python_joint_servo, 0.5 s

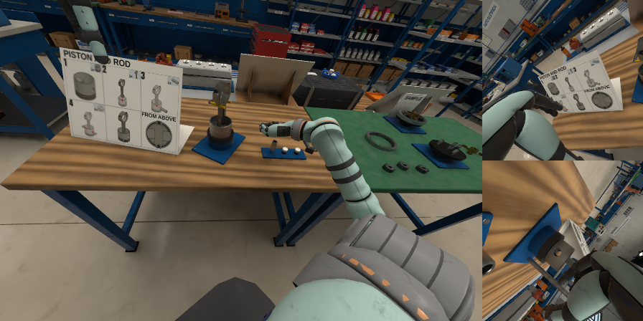R joints -2 48 36 126 86 -64 -76, 472 -453 145, 87 -41 -28, 38 91 -15, 21, tips 13 16 105, 13 63 106, 5 37 63. L joints 145 36 -81 80 136 -112 112, 464 -58 398, 0 0 -100, -100 0 0, 81, tips 13 10 103, 18 -89 104, 3 -90 105. Torso joints 194. Base. Camera 158 -54 463, 50 -47 -72, -59 -80 11
right.servo_j([-0.037, 0.844, 0.634, 2.201, 1.509, -1.114, -1.318])
right.gripper.move(0.021)
right.move_thumb(0.013, 0.016, 0.105)
right.move_index(0.013, 0.063, 0.106)
right.move_middle(0.005, 0.037, 0.063)
left.servo_j([2.539, 0.632, -1.420, 1.393, 2.373, -1.948, 1.947])
left.gripper.move(0.081)
left.move_thumb(0.013, 0.010, 0.103)
left.move_index(0.018, -0.089, 0.104)
left.move_middle(0.003, -0.090, 0.105)
torso.move(0.194)
base.move(0.000, 0.000, 0.000)

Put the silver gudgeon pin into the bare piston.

right.servo_j([-0.093, 0.783, 0.666, 2.256, 1.307, -1.206, -0.891])
right.move_index(0.012, 0.062, 0.106)
left.servo_j([2.539, 0.632, -1.420, 1.392, 2.372, -1.948, 1.946])
